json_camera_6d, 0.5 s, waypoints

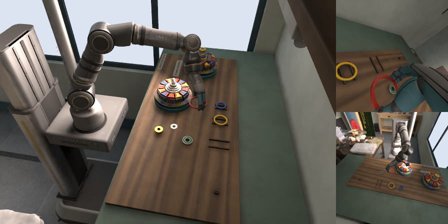R 116 -41 967, 1 72 69, 19 68 -71, 65, tips 13 1 105, 20 78 105, 5 78 105. Base. Camera 765, 0 -72 -69
{"arm": {"position": [0.116, -0.041, 0.967], "rotation": [0.981, -0.137, 0.135, 0.193, 0.678, -0.709], "gripper": 0.065, "thumb": [0.013, 0.001, 0.105], "index": [0.020, 0.078, 0.105], "middle": [0.005, 0.078, 0.105]}, "base": [0.000, 0.000, 0.000]}

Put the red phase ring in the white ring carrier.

{"arm": {"position": [0.025, -0.150, 1.041], "rotation": [0.982, -0.131, 0.138, 0.191, 0.682, -0.706], "gripper": 0.050, "thumb": [0.013, 0.013, 0.105], "index": [0.019, 0.073, 0.106], "middle": [0.005, 0.072, 0.105]}, "base": [0.000, 0.000, 0.000]}
